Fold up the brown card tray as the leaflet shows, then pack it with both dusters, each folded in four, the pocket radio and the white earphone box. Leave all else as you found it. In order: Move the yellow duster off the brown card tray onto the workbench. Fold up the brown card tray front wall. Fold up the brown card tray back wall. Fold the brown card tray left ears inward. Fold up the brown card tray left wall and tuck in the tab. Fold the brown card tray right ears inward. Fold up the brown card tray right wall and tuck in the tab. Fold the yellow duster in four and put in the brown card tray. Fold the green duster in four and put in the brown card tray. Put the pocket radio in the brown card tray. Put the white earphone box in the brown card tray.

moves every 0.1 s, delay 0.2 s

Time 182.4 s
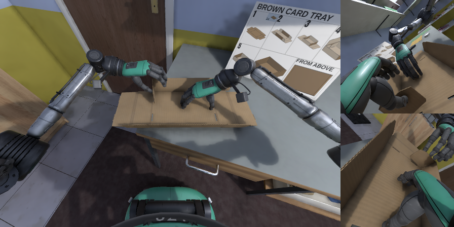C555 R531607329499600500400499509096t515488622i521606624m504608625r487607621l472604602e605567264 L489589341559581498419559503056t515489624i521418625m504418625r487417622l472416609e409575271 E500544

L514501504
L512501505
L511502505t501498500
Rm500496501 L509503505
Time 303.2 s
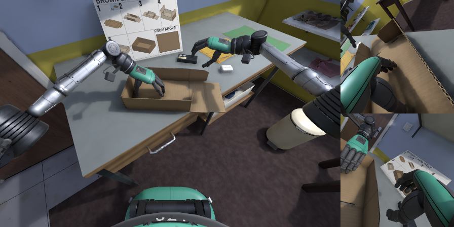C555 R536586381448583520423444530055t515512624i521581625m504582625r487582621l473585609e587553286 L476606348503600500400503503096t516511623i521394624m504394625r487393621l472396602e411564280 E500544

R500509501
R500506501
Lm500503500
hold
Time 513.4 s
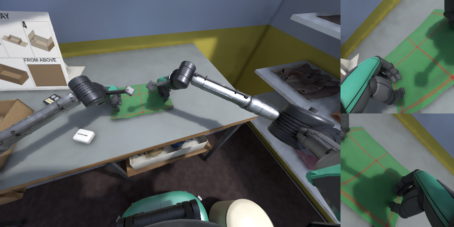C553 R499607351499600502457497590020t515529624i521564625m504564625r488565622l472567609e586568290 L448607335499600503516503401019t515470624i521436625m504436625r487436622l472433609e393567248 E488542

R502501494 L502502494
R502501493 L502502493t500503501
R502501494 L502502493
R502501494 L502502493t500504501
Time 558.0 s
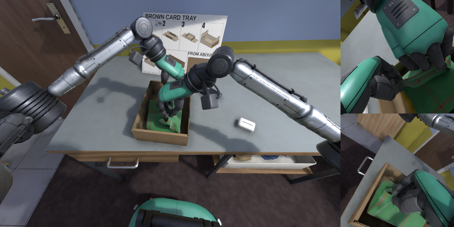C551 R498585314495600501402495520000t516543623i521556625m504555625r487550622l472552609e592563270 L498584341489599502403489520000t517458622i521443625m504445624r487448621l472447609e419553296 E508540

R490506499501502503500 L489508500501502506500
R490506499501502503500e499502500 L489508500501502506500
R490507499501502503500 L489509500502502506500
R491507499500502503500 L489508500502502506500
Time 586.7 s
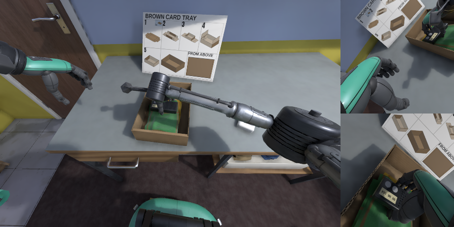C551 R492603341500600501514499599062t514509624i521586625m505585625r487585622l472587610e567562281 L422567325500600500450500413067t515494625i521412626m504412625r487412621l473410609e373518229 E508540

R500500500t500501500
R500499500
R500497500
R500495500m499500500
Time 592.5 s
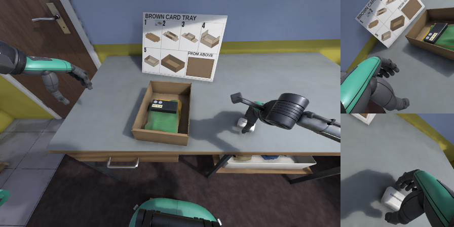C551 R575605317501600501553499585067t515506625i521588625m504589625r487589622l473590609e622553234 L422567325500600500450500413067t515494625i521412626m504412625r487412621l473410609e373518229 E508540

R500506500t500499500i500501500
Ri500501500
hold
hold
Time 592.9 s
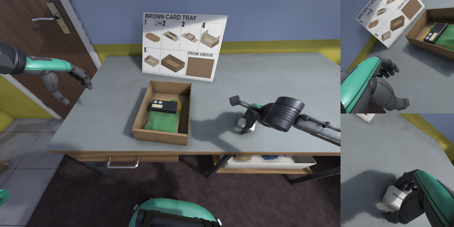C551 R575607317501600501553499585067t515506625i521588625m504588625r487589622l473591609e622554234 L422567325500600500450500413067t515494625i521412626m504412625r487412621l473410609e373518229 E508540

Rt500501500i500499500r500497500l500498501
Rt500506500i500497500m500498500
Rt500501500i500498500
Rt500503500i500498500
Rt500508500i500495500m500496500r500497500l499497500
Rt500499500i500499500m501500500l499498500
Rt500505500i500496500m500497500l499499499
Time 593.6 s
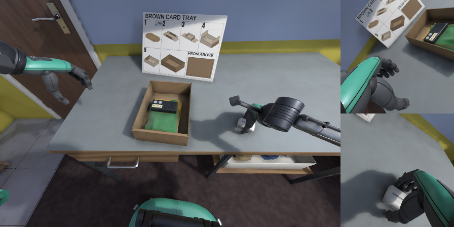C551 R575607317501600501553499585062t515509625i521586625m504586625r487586622l473588610e622554234 L422567325500600500450500413067t515494625i521412626m504412625r487412621l473410609e373518229 E508540

Rt500498500i500499500
Ri500499500m500499500r500497500l499503498
Rt500504500i500497500m500498500l499500498
Rt500501500i500498500m500498500l499506498
Rt500504500i500497500l500500498
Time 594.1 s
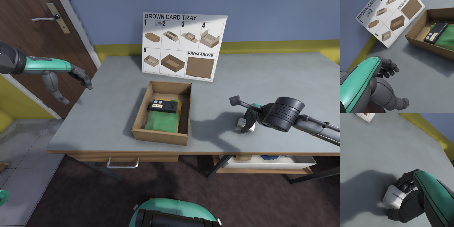C551 R575607317501600501553499585056t515512625i521582625m504583625r487582622l473582611e622554234 L422567325500600500450500413067t515494625i521412626m504412625r487412621l473410609e373518229 E508540

Rt501510499i500494500m500496500l500500499
Rt500499500i500501500m500499500l500498500
Rt500500499i500499500r500497500l500497500
Rt499497500m500498500
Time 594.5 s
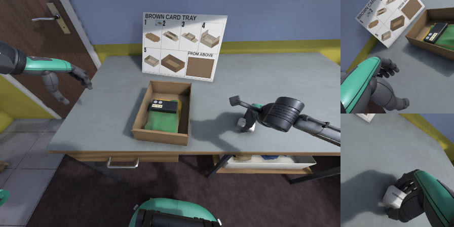C551 R575607317501600501553499585045t516518624i521577625m504580625r487581622l473583609e622554234 L422567325500600500450500413067t515494625i521412626m504412625r487412621l473410609e373518229 E508540

Ri500499500m500499500r500495500l500495500
Rt500507500i500497500m500498500
Rt500502500m500498500r500498500l500498500
Rt500504500
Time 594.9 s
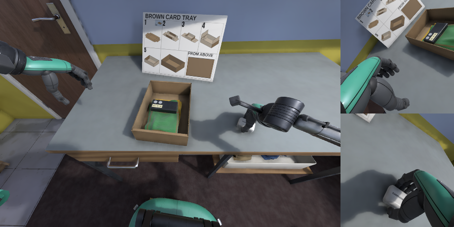C551 R575607317501600501553499585047t515516624i521578625m504579625r487577622l473579609e622554234 L422567325500600500450500413067t515494625i521412626m504412625r487412621l473410609e373518229 E508540

Rt501509498i500494499m500497499r500496500l500496500
Rt501514497i500492499m500496499
Rt501515497i500492499r500497500
Rt501516497i500490498m500495499l500497500
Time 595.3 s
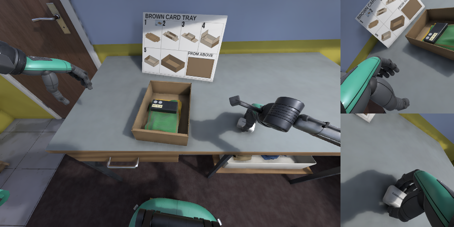C551 R575607317501600501553499585041t515520624i521576625m504576625r487575622l473575609e622554234 L422567325500600500450500413067t515494625i521412626m504412625r487412621l473410609e373518229 E508540

Rt500516497i500489498r501497499
Rl500498500
hold
hold
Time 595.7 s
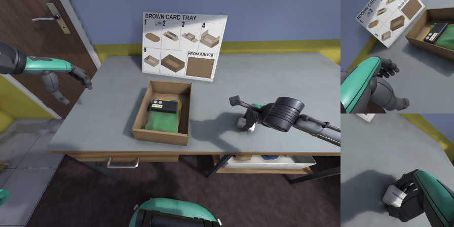C551 R575607317501600501553499585040t516520624i521575625m504575625r488575622l473573609e622554234 L422567325500600500450500413067t515494625i521412626m504412625r487412621l473410609e373518229 E508540

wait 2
R500499500
R500498500
R500495500
R499493500
R499490500
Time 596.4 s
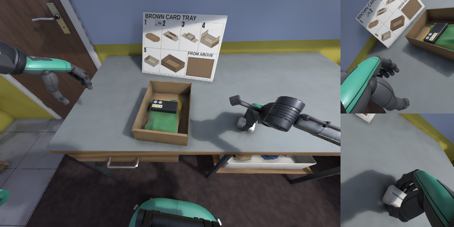C551 R575606317501600501553499585040t515520624i521575625m504575625r488574621l473572609e622554234 L422567325500600500450500413067t515494625i521412626m504412625r487412621l473410609e373518229 E508540

R498488500500499500500
R496486500
R494484500500499500500
R491481500499498500500
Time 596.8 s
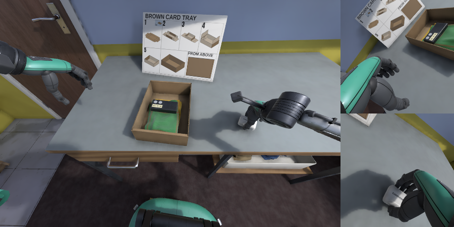C551 R574602317501600501552499585040t515520624i521575625m504575625r488574621l473572609e622553235 L422567325500600500450500413067t515494625i521412626m504412625r487412621l473410609e373518229 E508540

R489479501500497500500
R488479501500497500500
R487480501500497500500e497496512
R484482501500497500500e495497515
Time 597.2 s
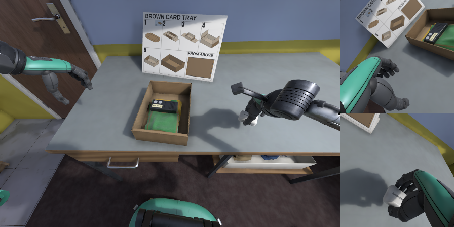C551 R570594317501600501550499587040t515520624i521575625m504575625r488574621l473572609e621552238 L422567325500600500450500413067t515494625i521412626m504412625r487412621l473410609e373518229 E508540

R480485500500497500500e493500517
R475489500500496500500e490504520
R471493500500496500500e487506523
R467496500500495500500e484507525
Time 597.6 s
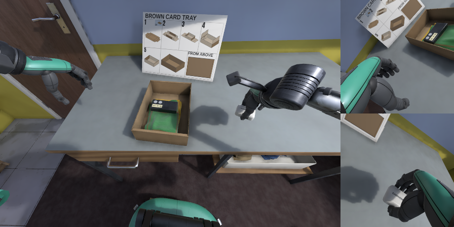C551 R563586317500600501546499589040t515520624i521575625m504575625r488574621l473572609e618552245 L422567325500600500450500413067t515494625i521412626m504412625r487412621l473410609e373518229 E508540

R466497500500495500500e482507526
R465497500500496500500e480506526 L500501500
R465498500500496500500
R465498500500495500500
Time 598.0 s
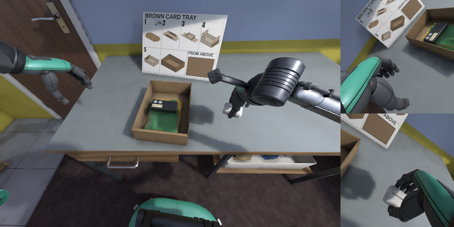C552 R550584318501600501540499592040t515520624i521575625m504575625r488574621l473572609e611555255 L422567325500600500450500413067t515494625i521412626m504412625r487412621l473410609e373517229 E508540

R465498499500495500500
R465497499500496500500
R464498500500496500500
R465498500500495501500
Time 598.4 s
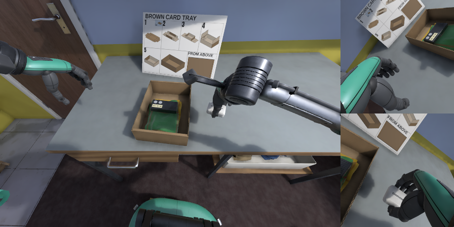C551 R535583318501600501534499594040t515520624i521575625m504575625r488574621l473572609e601558265 L422567326500600500450500413067t515494625i521412626m504412625r487412621l473410609e373518229 E508540

R465498500500495501500e475498520
R466499500500496500500e474497519
R466499500500496500500e475492519
R467500500500495500500e478487517
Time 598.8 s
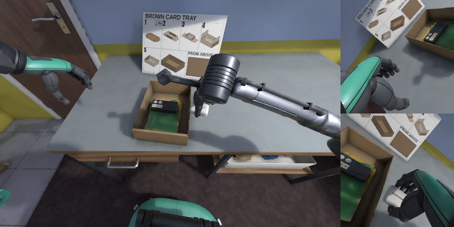C552 R520581318500600501528499596040t515520624i521575625m504575625r488574621l473572609e591558273 L422567325500600500450500413067t515494625i521412626m504412625r487412621l473410609e373518229 E508540

R469501501500496500500e479489515
R472502501500496501500e479495511
R473503501500496501500
R474504502501496500500
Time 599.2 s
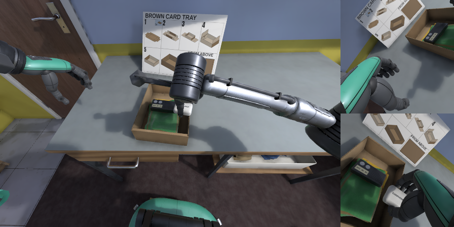C552 R507581319501600501523499597040t515520624i521575625m504575625r488574621l473572609e582554279 L422567325500600500450500413067t515494625i521412626m504412625r487412621l473410609e373518229 E508540

R475505502501496500500
R477506502500497500500e484493507
R480508501500497501500e487487507
R485509501e491491505
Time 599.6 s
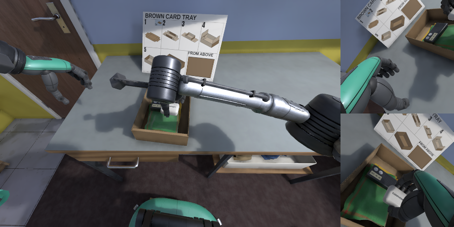C552 R496583320501600501517499599040t515520624i521575625m504575625r488574621l473572609e573553282 L422567325500600500450500413067t515494625i521412626m504412625r487412621l473410609e373518229 E508540

R489512501500498501500
R494514501500499500500
R497515500
R498516499
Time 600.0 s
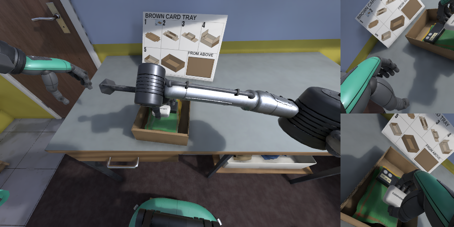C552 R490587320500600501514499599040t515520624i521575625m504575625r488574621l473572609e570552284 L422567325500600500450500413067t515494625i521412626m504412625r487412621l473410609e373517229 E508540

R499516499
R500514500
R500513500
R500512500
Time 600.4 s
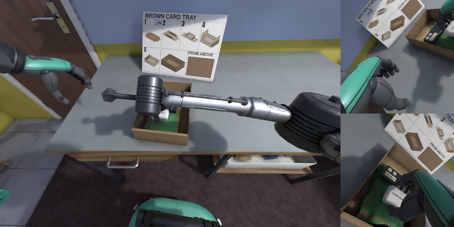C552 R490593320500600501514499599040t515520624i521575625m504575625r488574621l473572609e570555283 L422567325500600500450500413067t515494625i521412626m504412625r487412621l473410609e373518229 E508540

R500511500
R500510500
R500510500
R500509500
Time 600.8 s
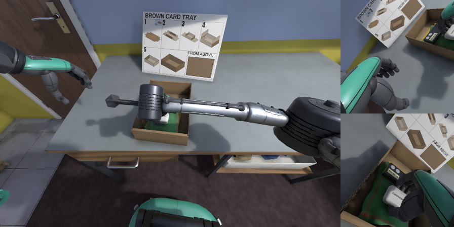C552 R490597320500600501514499599040t515520624i521575625m504575625r488574621l473572609e570557282 L422567325500600500450500413067t515494625i521412626m504412625r487412621l473410609e373518229 E508540

R500508500
R500506500
R500505499e501497501
hold
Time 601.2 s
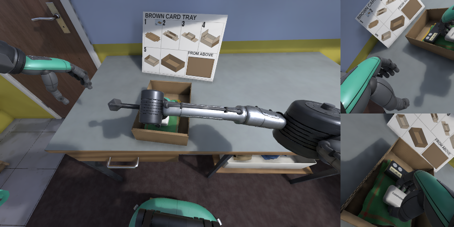C552 R489600320500600501514499599040t515520624i521575625m504575625r488574621l473572609e570558282 L422567325500600500450500413067t515494625i521412626m504412625r487412621l473410609e373518229 E508540

hold
hold
hold
hold
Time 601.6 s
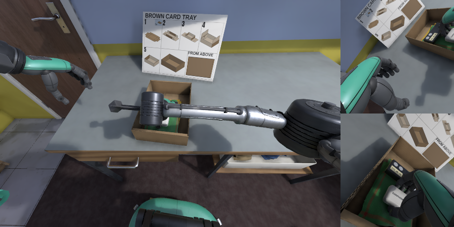C552 R490601320500600501514499599040t515520624i521575625m504575625r488575621l473572609e570557282 L422567325500600500450500413067t515494625i521412626m504412625r487412621l473410609e373517229 E508540

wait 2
R500502500
R500503500t501517497m500495500r500498500l500499500
R500503500t501512498i499492499m500496500r500499500l500501500
Rt500503500i500498500m501500500r500502500l500505500
Rt500492500i500506500m500507500r500507500l500511500
R500501500t499491500i500507500m500507500r500508500l500509500
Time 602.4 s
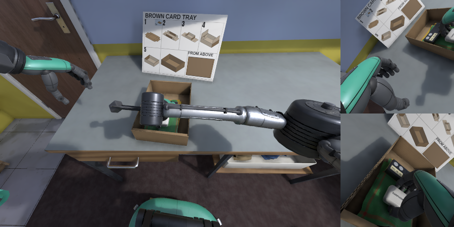C552 R490601320500600501514499599041t516520624i521576625m504575625r488575622l473573609e570558282 L422567325500600500450500413067t515494625i521412626m504412625r487412621l473410609e373517229 E508540

Rt500490500i500507500m500507500l500507500
Rt500493500i500503500m500503500
Rt500497500l500502500
Rt500501500i500499500
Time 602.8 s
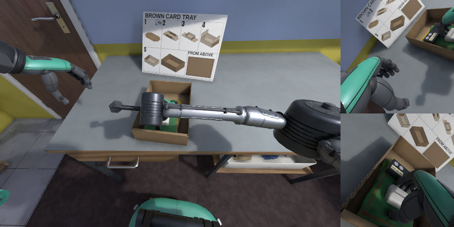C552 R490601320500600501514499599058t515510624i521583625m504583625r488583622l473584609e570558282 L422567325500600500450500413067t515494625i521412626m504412625r487412621l473410609e373517229 E508540

hold
hold
hold
hold
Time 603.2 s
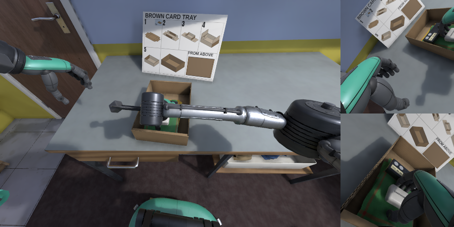C552 R490601320500600501514499599057t515511624i521582625m504583625r488583622l473585609e570558282 L422567325500600500450500413067t515494625i521412626m504412625r487412621l473410609e373517229 E508540

R500499500m499500500
R500497500l500501500
R500495500
R500494499m501500500
R500491499m501500500
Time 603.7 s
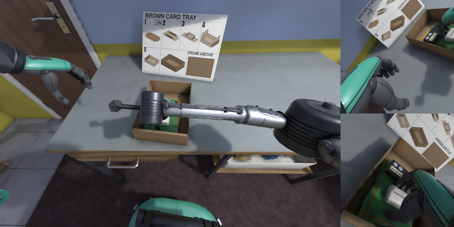C552 R490600320500600501514499599056t515511624i521582625m503583625r488583622l473586609e570557282 L422567325500600500450500413067t515494625i521412626m504412625r487412621l473410609e373517229 E508540

R501489500t500499500i500501500m501501500r500501500
R501486501m500501500
R502484501i500502500m500502500r500502500l500501500
R502482501t500499500m500501500r500501500
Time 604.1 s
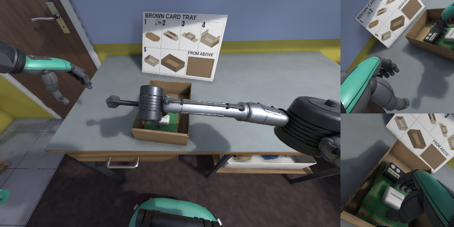C552 R490595320500600501514499599057t515510624i521583625m504583625r488584622l473586609e571556282 L422567325500600500450500413067t515494625i521412626m504412625r487412621l473410609e373517229 E508540

R503481502t500498500i500502500m500502500r500502500l500502500
R504480502
R505479502t500497500i500502500m500502500r500502500l500502500
R508481502t500498500e507488501
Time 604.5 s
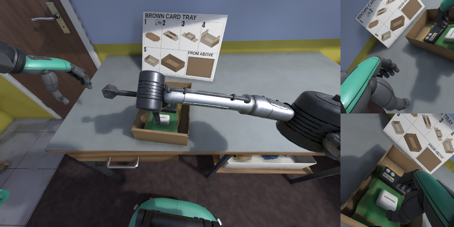C552 R491587321500600501514499599061t515509624i521585625m504585625r488586622l473588609e571553283 L422567325500600500450500413067t515494625i521412626m504412625r487412621l473410609e373517229 E508540

R513483503500499500500t500498500i500502500m500502500r500502500l500502500
R520486503500498500500t500498500i500502500m500502500r500502500
R526490503500498500500t500498500i500503500m500502500r500502500l500502499
R530492503500498500500t500497500i500503500m500503500r500503500l500503499
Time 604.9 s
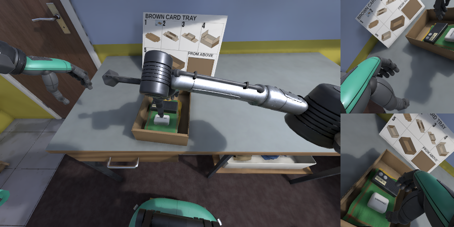C551 R496580322500600501513499599065t515507624i521587625m504587625r488588622l473589609e576549283 L422567326500600500450500413067t515494625i521412626m504412625r487412621l473410609e373518229 E508540

R532493503500497500500
R533494503t500496500i500503500m500504500r500504500l499505498
R534494503500498500500m500502500r500502500e531493486
R534494503500497500500t500496500i500504500m500503500r500503500l499504499
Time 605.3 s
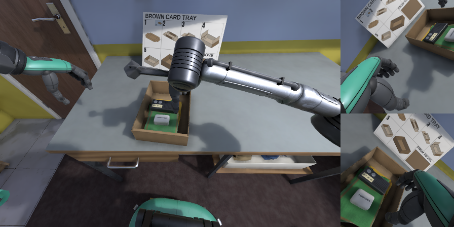C551 R509576323500600501510499600071t515504624i521590625m504590625r488591622l473591608e588549278 L422567326500600500450500413067t515494625i521412626m504412625r487412621l473410609e373518229 E508540

R534493504500497499500
R534493504500497499500t500497500i500503500m500504500r500504500l499505498
R534494503500497500500i500502500l500503499
R534496502500497500500t500496500i500503500m500504500r500504500l500503499
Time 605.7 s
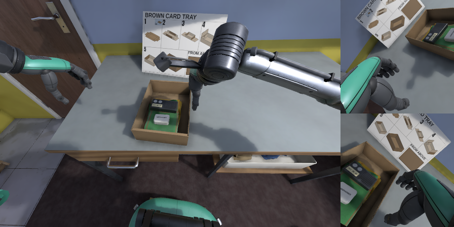C552 R523573325500600501505499600078t515500624i521594626m504593625r487594622l472595607e600546271 L422567325500600500450500413067t515494625i521412626m504412625r487412621l473410609e373517229 E508540

R533496502500497500500
R532497501500497500500t500496500i500504500m500503500r500503500l500503499
R532497501500497500500e522492475
R533497501500497500500t500497500i500503500m500504500r500504500l500503499
